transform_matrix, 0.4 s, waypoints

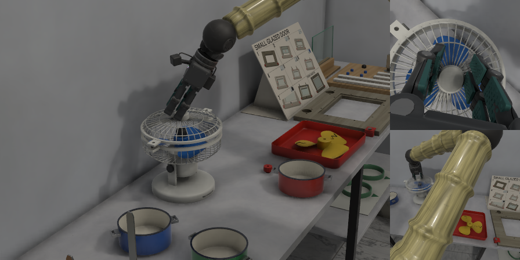R 857 -168 247, 50 11 -86, 24 -97 2, 40. Camera 294 1286 822, 31 -87 -38, -95 -32 -2
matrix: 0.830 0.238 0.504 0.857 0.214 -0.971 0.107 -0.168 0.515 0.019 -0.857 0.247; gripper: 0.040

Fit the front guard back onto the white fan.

matrix: 0.835 0.243 0.494 0.859 0.203 -0.970 0.134 -0.169 0.512 -0.011 -0.859 0.244; gripper: 0.030
